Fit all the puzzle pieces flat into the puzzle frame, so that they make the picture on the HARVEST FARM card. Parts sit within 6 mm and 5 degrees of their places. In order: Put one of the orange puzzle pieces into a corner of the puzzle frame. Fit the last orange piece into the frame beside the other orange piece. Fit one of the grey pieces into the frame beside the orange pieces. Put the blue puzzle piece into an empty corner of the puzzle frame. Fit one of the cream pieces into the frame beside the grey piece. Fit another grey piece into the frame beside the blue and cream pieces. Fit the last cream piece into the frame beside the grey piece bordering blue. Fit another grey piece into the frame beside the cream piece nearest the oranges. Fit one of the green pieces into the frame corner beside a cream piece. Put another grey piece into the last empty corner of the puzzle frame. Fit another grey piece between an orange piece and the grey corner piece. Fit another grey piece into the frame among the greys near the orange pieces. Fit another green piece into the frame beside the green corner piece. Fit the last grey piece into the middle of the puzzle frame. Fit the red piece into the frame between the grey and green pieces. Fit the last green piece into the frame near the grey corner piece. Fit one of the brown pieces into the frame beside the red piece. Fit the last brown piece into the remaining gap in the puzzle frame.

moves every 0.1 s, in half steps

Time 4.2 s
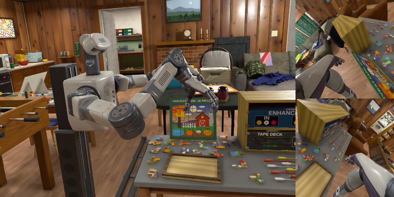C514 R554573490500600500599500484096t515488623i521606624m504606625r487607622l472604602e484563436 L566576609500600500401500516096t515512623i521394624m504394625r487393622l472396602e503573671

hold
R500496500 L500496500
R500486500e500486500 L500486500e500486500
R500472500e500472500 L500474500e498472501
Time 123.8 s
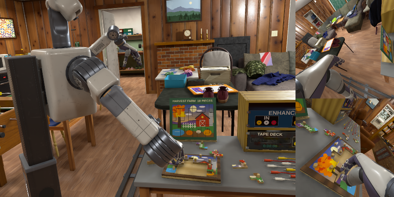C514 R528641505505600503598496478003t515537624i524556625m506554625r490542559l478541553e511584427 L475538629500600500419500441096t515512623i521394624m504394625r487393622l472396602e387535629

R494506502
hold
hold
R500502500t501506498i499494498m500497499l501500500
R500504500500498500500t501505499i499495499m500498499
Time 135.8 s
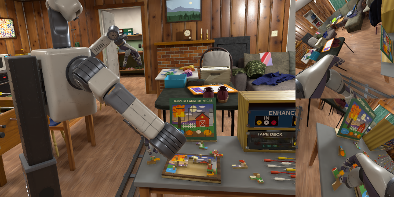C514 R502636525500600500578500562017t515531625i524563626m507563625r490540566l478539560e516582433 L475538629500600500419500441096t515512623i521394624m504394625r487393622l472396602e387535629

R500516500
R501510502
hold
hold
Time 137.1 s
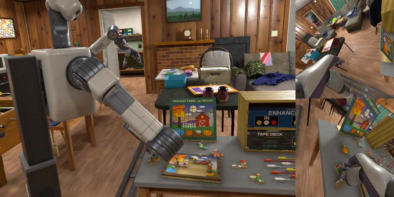C514 R501644525500600500578500562006t515536625i524556626m507558626r490540566l479539560e514584433 L475538629500600500419500441096t515512623i521394624m504394625r487393622l472396602e387535629

Rt500503499i500498499m500499499
Rt501507497i499497498m499497498r500500499l500500499
Rt501509496r500500497l500500497
R500496500t501510497i499495498m499494498l501500497
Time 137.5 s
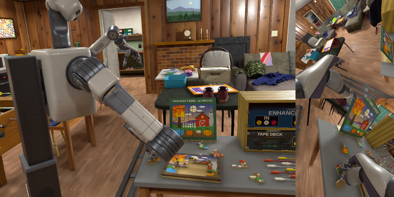C514 R501644525500600500578500562003t515538624i524555626m506557625r490540565l479539559e514584433 L475538629500600500419500441096t515512623i521394624m504394625r487393622l472396602e387535629

R500488500r500500497
R502470499r500500497l501501497
R505456496
R520454486500504500500e518474490
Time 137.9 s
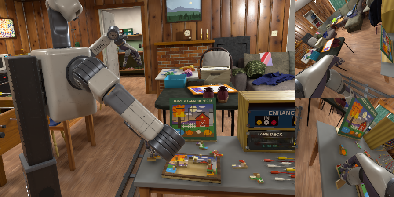C514 R502638525500600500578500562002t515539625i525553625m506557626r490540561l479540555e515582432 L475538629500600500419500441096t515512623i521394624m504394625r487393622l472396602e387535629

R535460476500508500500r500501497l500501498
R559476461499512498500
R573490450502512499500
R583498441502514499500
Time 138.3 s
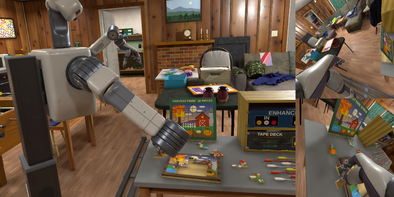C514 R513633518501600500583499556001t515539625i525553625m506557626r490541559l479541553e518575424 L475538629500600500419500441096t515512623i521394624m504394625r487393622l472396602e387535629

R586500438502514499500r500501499l500501499e506446438
R585500439500514500500e505444444
R586500441502514499500e502448449
R588500440502514499500
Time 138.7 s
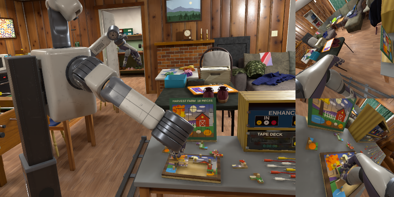C514 R528633506501600501587499549001t515539625i525553625m506557626r490542558l478542552e519563412 L475538629500600500419500441096t515512623i521394624m504394625r487393622l472396602e387535629

R586500441502514499500
R585498442500514497500
R580500443500514497500
R567500452502512499500
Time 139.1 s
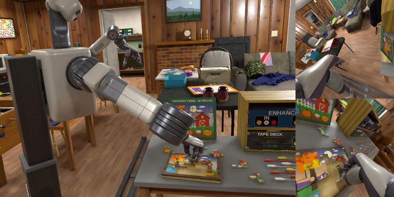C514 R546633494502600502592497540001t515539625i525553625m506557626r490542558l478542552e518555404 L475538629500600500419500441096t515512623i521394624m504394625r487393622l472396602e387535629

R553502464502510499500
R532508479500506500500
R512516490
R502520499
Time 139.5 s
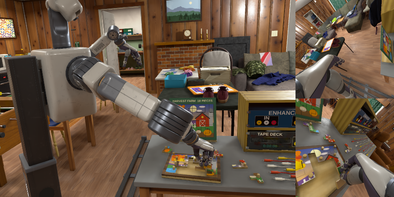C514 R556634487502600502594497534001t515539625i525553625m506557626r490542558l478542552e517553402 L475538629500600500419500441096t515512623i521394624m504394625r487393622l472396602e387535629

R500522500
R500516500
R500510500
hold
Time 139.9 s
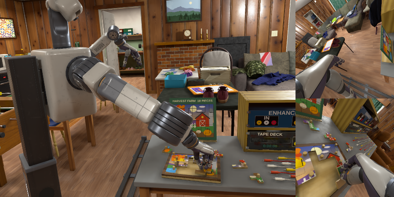C514 R556638487503600502594497534001t515539625i525553625m506557626r490542558l478542552e517555403 L475538629500600500419500441096t515512623i521394624m504394625r487393622l472396602e387535629

hold
hold
R498500501499498498500
R497502503496494495500
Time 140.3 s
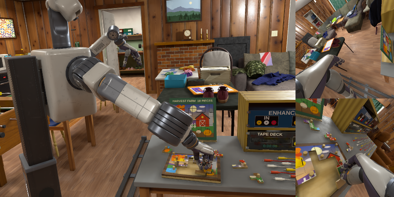C514 R556638487503600501594496535001t515539625i525553625m506557626r490542558l478542552e517555403 L475538629500600500419500441096t515512623i521394624m504394625r487393622l472396602e387535629

R496502501495492494500
R496502501495492497500
R498504501496494498500t500508498i498496499m500494497
R501508502
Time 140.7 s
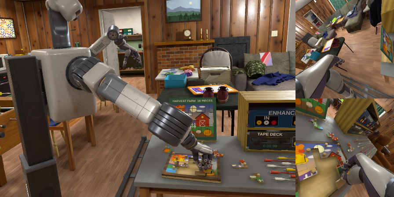C514 R555639487506600498592495540002t515539625i524553626m506557626r490542558l478542552e517556403 L475538629500600500419500441096t515512623i521394624m504394625r487393622l472396602e387535629

R500510500
R502510499
R503508497e503498503
R506506495e503494500
